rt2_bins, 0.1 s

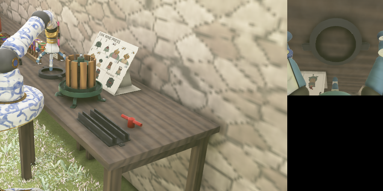R 471 463 59, 0 0 -100, 46 89 0, 142, tips 0 -106 129, 92 53 131, -91 53 132. Base. Camera -359 -1486 764, 58 72 -39, 80 -60 8

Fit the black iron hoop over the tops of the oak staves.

0 127 129 118 128 128 130 0 128 130 129 126 128 130 130 128 129 128 128 128
